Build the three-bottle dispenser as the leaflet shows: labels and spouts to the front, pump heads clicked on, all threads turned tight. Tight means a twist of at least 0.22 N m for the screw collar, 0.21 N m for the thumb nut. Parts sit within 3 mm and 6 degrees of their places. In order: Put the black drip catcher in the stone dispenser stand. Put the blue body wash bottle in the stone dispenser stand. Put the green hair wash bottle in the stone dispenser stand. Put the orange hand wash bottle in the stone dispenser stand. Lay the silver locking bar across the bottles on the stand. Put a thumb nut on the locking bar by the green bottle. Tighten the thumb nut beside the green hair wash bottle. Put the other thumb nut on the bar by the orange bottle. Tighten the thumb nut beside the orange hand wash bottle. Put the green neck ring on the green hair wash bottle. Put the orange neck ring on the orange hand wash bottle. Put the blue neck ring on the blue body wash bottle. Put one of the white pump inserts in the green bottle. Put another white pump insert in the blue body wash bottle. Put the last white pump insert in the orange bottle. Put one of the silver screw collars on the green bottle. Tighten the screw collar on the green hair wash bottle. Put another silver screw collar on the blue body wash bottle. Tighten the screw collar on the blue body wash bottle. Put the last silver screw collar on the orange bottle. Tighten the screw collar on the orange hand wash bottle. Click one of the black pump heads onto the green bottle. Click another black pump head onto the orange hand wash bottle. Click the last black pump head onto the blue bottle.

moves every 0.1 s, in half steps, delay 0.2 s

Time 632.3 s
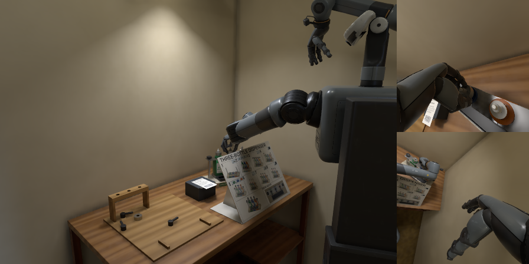C513 R640488562535592483490522597096t517487622i529606623m506607625r482607621e701466508 L552617637500600499595500470026t520474623i526429625m506435623r487460560e548566543

hold
Lt499481495i499511498m500506498
Lt500501500i500501500m500501500r500501501
Li500499500m500499500
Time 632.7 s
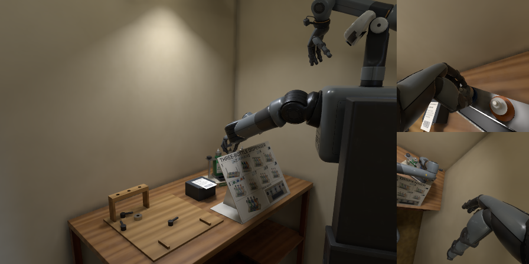C513 R640488562535592483490522597096t517487622i529606623m506607625r482607621e701466508 L552617637500600500594500467026t521474623i526429625m506435624r487459558e547566543

L502500506500498500500t500501500i500499500m500499500
L502500506500488500500t500501500i500498500m500498500
L502500503500480500500t500502500i500497500m500498500
L501500502500474500500t499506500i500495500m500494500r500500503
